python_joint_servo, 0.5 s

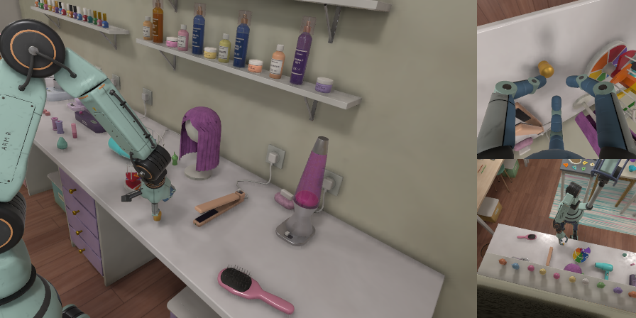R joints 29 5 133 63 37 -120, 369 -78 73, 38 31 -87, 68 55 49, 36, tips 0 -27 145, 22 13 145, -22 13 145. Torso joints 145. Base. Camera -224 -682 693, 78 43 -46, 53 -84 12
arm.servo_j([0.499, 0.080, 2.322, 1.091, 0.651, -2.090])
arm.gripper.move(0.036)
arm.move_thumb(0.000, -0.027, 0.145)
arm.move_index(0.022, 0.013, 0.145)
arm.move_middle(-0.022, 0.013, 0.145)
torso.move(0.145)
base.move(0.000, 0.000, 0.000)

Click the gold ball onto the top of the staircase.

arm.servo_j([0.481, 0.194, 2.344, 1.262, 0.585, -2.288])
arm.gripper.move(0.016)
arm.move_thumb(0.000, -0.015, 0.146)
arm.move_index(0.013, 0.008, 0.146)
arm.move_middle(-0.012, 0.007, 0.147)
